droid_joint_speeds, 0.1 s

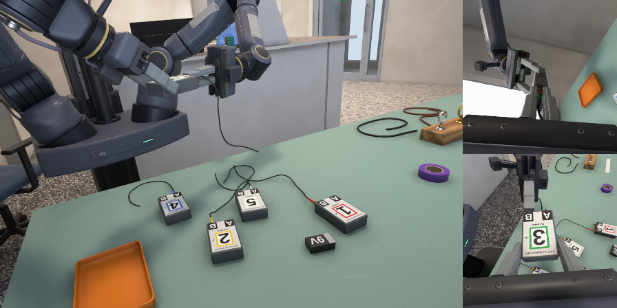R joints -6 38 8 79 26 70 81, 505 2 278, -16 74 -66, 98 21 0, 54. L joints 48 42 45 109 56 54 -37, 470 85 272, 21 -98 -1, -13 -2 -99, 8. Torso joints 502. Camera 1022 -207 362, -76 52 -40, 59 80 -9

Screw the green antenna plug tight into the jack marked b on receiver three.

[0.00, 0.00, 0.00, 0.00, 0.00, 0.00, 0.00, 0.60, 0.00, 0.00, 0.00, 0.00, 0.00, 0.00, 0.00, 0.82, 0.000]
